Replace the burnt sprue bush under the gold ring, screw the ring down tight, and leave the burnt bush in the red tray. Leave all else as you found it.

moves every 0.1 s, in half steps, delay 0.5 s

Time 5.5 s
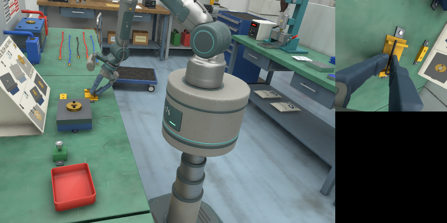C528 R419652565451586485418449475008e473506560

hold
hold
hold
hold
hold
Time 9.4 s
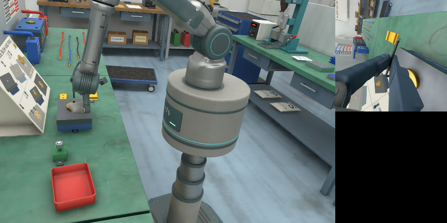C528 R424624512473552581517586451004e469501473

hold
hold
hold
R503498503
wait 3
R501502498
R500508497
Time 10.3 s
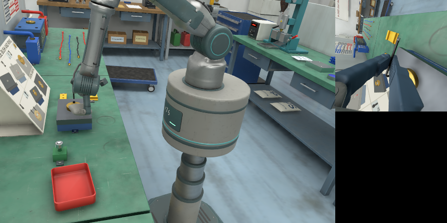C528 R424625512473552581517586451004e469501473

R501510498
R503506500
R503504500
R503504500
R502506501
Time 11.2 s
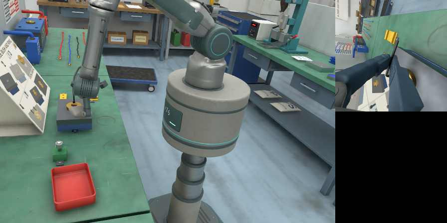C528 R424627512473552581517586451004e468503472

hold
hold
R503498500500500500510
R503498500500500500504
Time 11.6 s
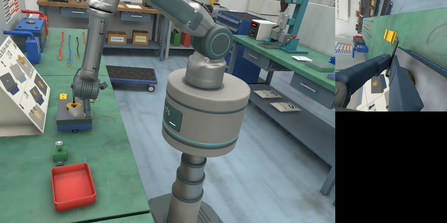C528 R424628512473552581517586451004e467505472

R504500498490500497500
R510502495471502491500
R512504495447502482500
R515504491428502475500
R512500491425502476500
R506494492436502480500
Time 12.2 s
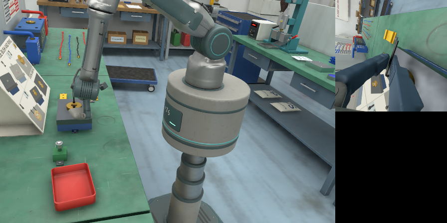C528 R424629512473552581517585451016e467504472

R504494490445500483500
R503494490450500483500
R504494493452500484500
R503492493454500485500
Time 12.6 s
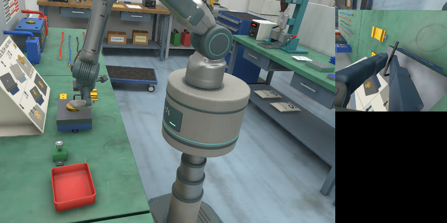C528 R426630510483582555526558422010e473488489

R503492493463500489500
R502494494481500495500
hold
hold
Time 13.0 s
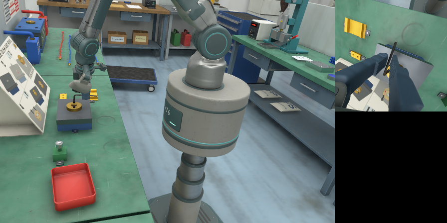C528 R427629509494598521531522407010e476483503

hold
hold
R503500509500502500490
R500500519
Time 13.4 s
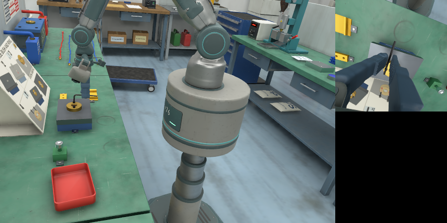C528 R427628508500600501532501405010e476482509

R493500535500504500500
R479498546500504500500
R455498549499506502500
R430498537499508502500
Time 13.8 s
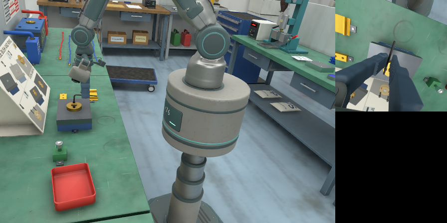C528 R427628508500600501531500405010e476483509

R409498505500508500500
R404498465502508501500
R431496422502510500500
R472496396501510502500
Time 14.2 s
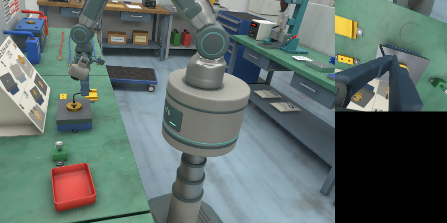C528 R422629517500600500528500404000e474485514

R526496395500510502500
R569496414500510502500
R600496458500510502500
R611494505500510502500
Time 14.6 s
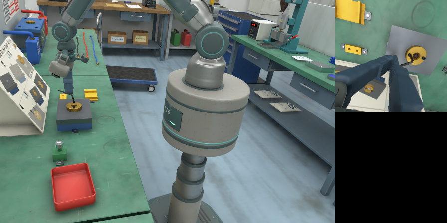C528 R404629512501600500522500402000e466493511

R594496557498508500500
R562496591498508498500
R507498606498510498500
R460498598500510498500
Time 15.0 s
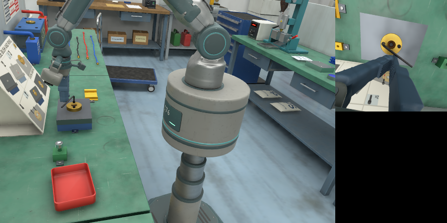C528 R414629495500600501515501401000e471488501

R418500566502510500500
R398498524502510500500
R401498468502510500500
R422496426502508500500
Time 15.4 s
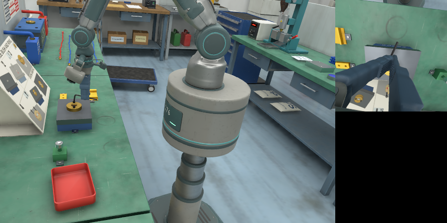C528 R427628510500600500509500400000e476482510

R469496398502508502500
R518496392500510502500
R569496415500510502500
R598496451498510502500
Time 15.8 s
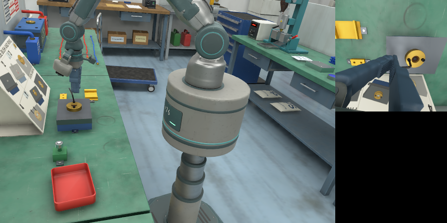C528 R408628517501600500501500400000e468490514

R608496504498510500500
R598496551498510500500
R560496589500510500500
R516498607500510498500
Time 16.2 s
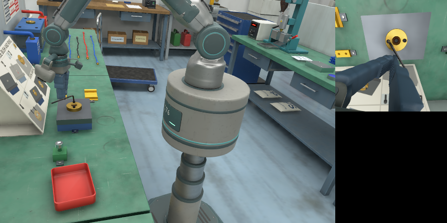C528 R407628498501600501495501400000e467492505

R462500598500508498500
R422500572500508498500
R398498523502510500500
R398496476502510500500
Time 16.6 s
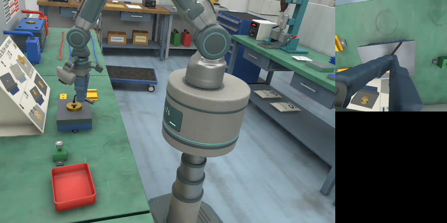C528 R427628504499600500487500401000e476482507

R426496427502510502500
R464496399502510502500
R516496394500510502500
R562496408500508502500
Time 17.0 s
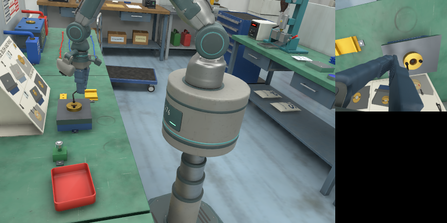C528 R414628519500600499481499402000e471488515

R599496451499508502500
R612494498498510501500
R596496551498510501500
R566496586500510500500
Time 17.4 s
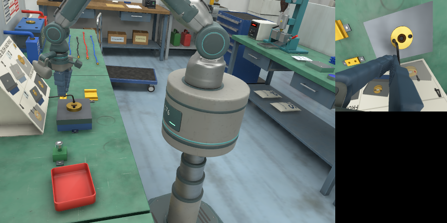C528 R405628501501600501474501403000e467492505

R515498605499510498500
R469498603499510498500
R422500571501510497500
R400498530502510499500
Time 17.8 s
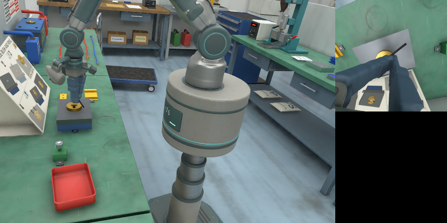C528 R423628497500600500468500405000e474485502

R399498474503508501500
R419496431503508501500
R463496398501510502500
R507496390501510502500
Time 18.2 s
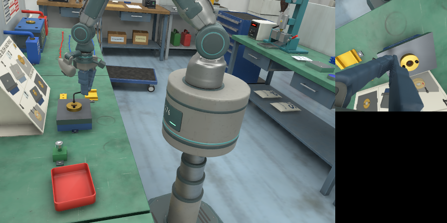C528 R420628518500600499461499408000e473485515

R553496410501508502500
R576496442499508503500
R580496480498506501500
R573496503497506499500
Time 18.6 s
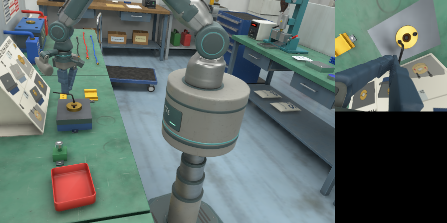C528 R404628507501600500455501411000e467492508

R555498515499504498500
R539498519500504500500
R525498518
R516496514
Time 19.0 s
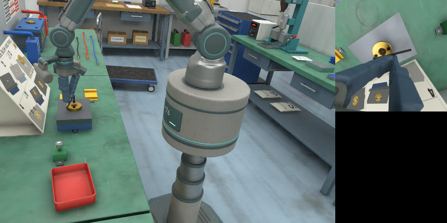C528 R416628494500600501450500414000e472487501

R504496507
R498498501500500500516
R496498498
hold
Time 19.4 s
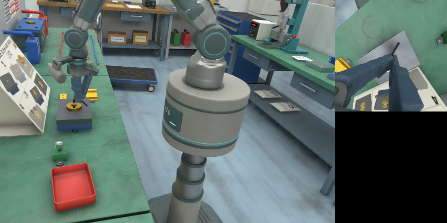C528 R425628497500600500448500415000e475483503

hold
hold
hold
hold
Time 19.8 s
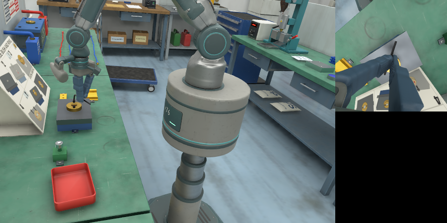C528 R424628498500600500448500415016e475483503

hold
hold
hold
R503496498
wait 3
R503508498491504505497
R503516498485506509500
R504512502488506508500
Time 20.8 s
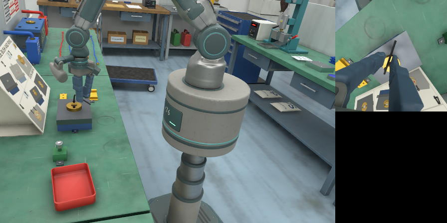C528 R424628498500600500448500415016e476483503

R502502503
hold
hold
R503498500500500500487
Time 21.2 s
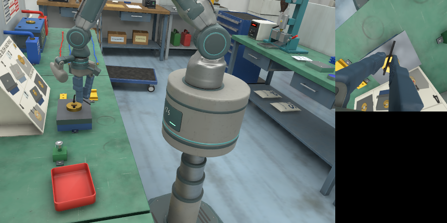C528 R424629498498600496446496416013e475483504

R503498500
hold
hold
hold
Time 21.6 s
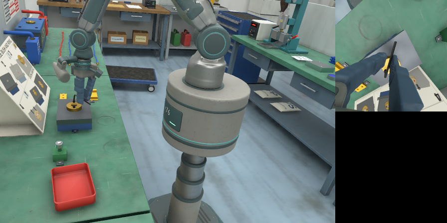C528 R425630498495600493445491417013e475483506

hold
R504494502498492494500
R506492505496480488500
R508492512497462482500
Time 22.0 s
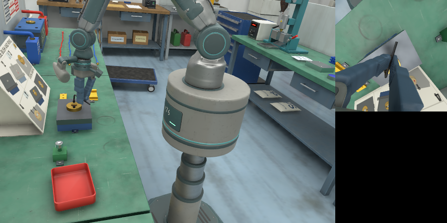C528 R424630498495600493445491417004e475483506

R510492520498444482500
R511494526499426489500
R509496531499414496500
R503498534500408500500
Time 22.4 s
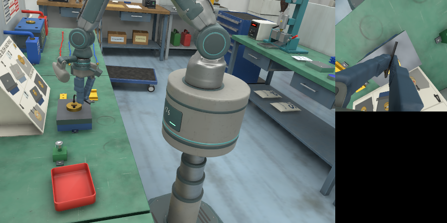C528 R425630499500600491450492414003e474484507

R498498534502408500500
R491498531502408500500
R486498529500408500500
R481498527499406502500
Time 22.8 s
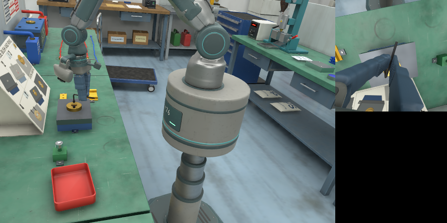C528 R426629504512599494496494400003e472486509

R477498523499406502500
R474498519500406503500
R471498514500410503500
R474498507501424502500
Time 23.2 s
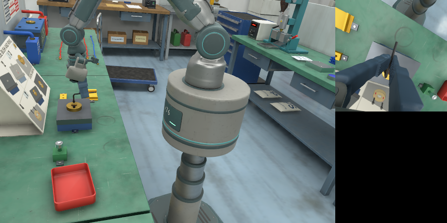C528 R425629510514599502551495414003e471487509

R482498502500444500500
R491498498500470500500
hold
R502498496
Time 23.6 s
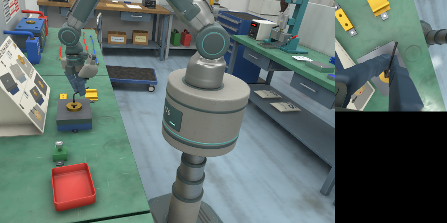C528 R419629516509599511596495471003e470488509

hold
hold
R506498496498510502500
R510498495498518502500
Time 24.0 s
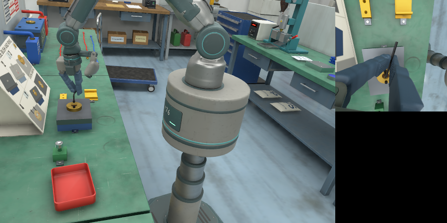C528 R417629516506599513600494497003e470489509

R508494495
R506490495500508500500
R505484495500506500500
R507482491498512500500
R516482484498530500500
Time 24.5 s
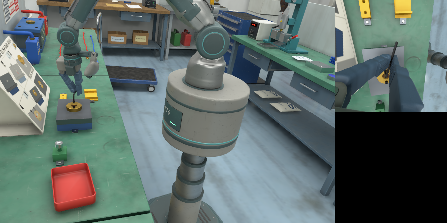C528 R417629516506599513599495491003e470489509

R526484475500552500500
R533488465500570500500
R534492458500578500500
R534498456500580500500
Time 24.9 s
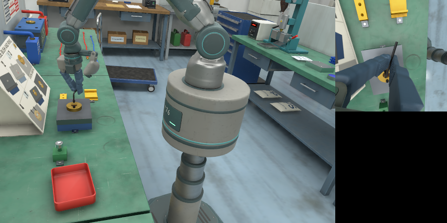C528 R418627515507599512599495485003e471487509

R531500454500578500500
R525504454500572500500
R521508458500564500500
R514510469500548500500
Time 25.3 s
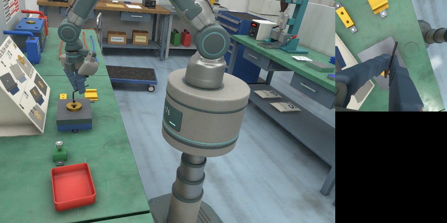C528 R423625509511599508582495444003e473485507

R510506478500532500500
R507502488497516501500
hold
hold
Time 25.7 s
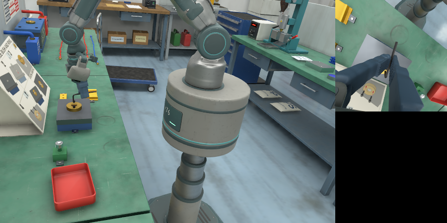C528 R428626500514599502544495410003e474484504

hold
hold
hold
hold
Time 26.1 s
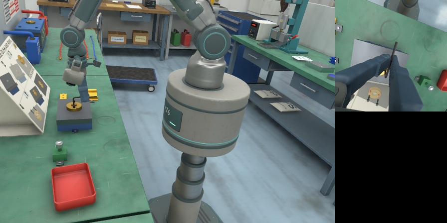C528 R429627497514599499530495405003e474485503

R502500501496500499500
R502504501494500498500
R502506501494500498500
R504506501
R504504501
R502504499
R502502499
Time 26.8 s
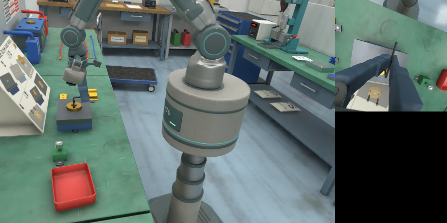C528 R429627497514599497530493405003e473485504

R502502499
hold
hold
R502498499500500500510
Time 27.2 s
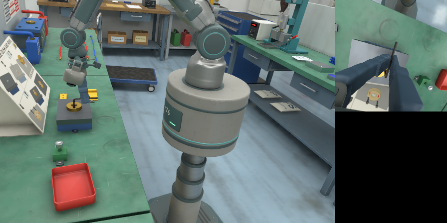C528 R429629498515599495530491405003e472486505

R502498499500500500504
R502498499501500502500
R502492499506500516500
R504486501510502530495
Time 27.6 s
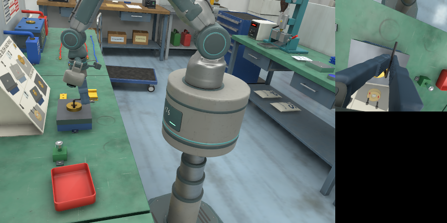C528 R429630498515599495530491405003e472487505

R504486507507502525500
R503496518
R489502534500502500500
R478500544500504500500
R460496544500506500500
R467496526
